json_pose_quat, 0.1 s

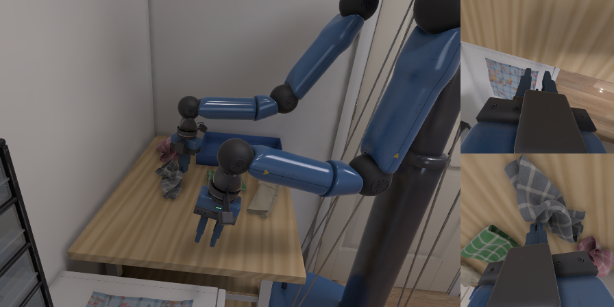R 607 -110 54, 9 1 -100, 92 -38 8, 3. L 502 273 87, 24 0 -97, -97 9 -24, 26. Base. Camera 480 828 583, -3 -90 -44, -100 0 6
{"right": {"position": [0.607, -0.110, 0.054], "rotation": [0.019, 0.831, 0.555, 0.042], "gripper": 0.003}, "left": {"position": [0.502, 0.273, 0.087], "rotation": [0.090, -0.671, 0.732, -0.080], "gripper": 0.026}, "base": [0.000, 0.000, 0.000]}

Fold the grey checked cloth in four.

{"right": {"position": [0.607, -0.107, 0.074], "rotation": [0.017, 0.854, 0.517, 0.055], "gripper": 0.004}, "left": {"position": [0.504, 0.271, 0.088], "rotation": [0.083, -0.668, 0.735, -0.082]}}
